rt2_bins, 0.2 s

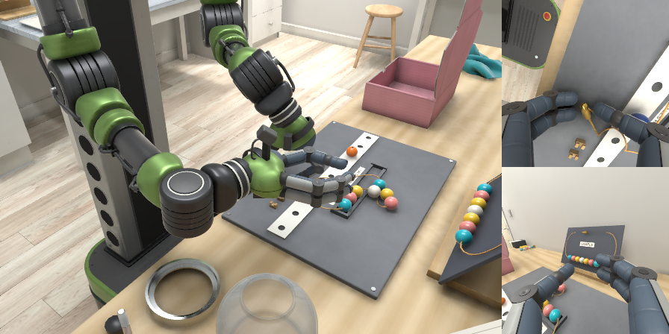R 634 -135 150, 81 59 0, 59 -81 0, 30, tips 0 -24 146, 12 23 147, -12 23 147. L 484 -28 0, 1 0 -100, 94 33 1, 20, tips 0 19 128, 12 -18 131, -12 -18 130. Base. Camera 824 -615 523, -49 65 -59, 80 60 0

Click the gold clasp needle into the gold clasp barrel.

0 128 128 128 128 128 128 195 128 128 128 128 128 128 128 128 128 128 128 128 128 128 128 212 128 128 128 128 128 128 128 128 128 128 128 128
